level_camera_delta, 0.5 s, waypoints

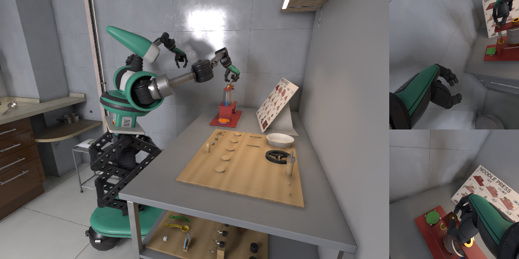R 245 214 1487, -9 97 23, 97 4 22, 7, tips 18 30 107, 19 61 108, 7 45 65, -10 42 58, -22 41 52. L -95 118 1650, 5 100 3, -89 6 -45, 28, tips 16 -25 124, 24 -68 126, 6 -68 125, -10 -40 66, -22 -39 59. Base. Camera 447, 0 35 94, 100 0 0

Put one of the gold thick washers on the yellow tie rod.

R501508500500500500493t500502498i501495497m500500500r500500500l501500500 L500500500500500500499t500500500i500500500m500500500r500500500l500500500 B500500500
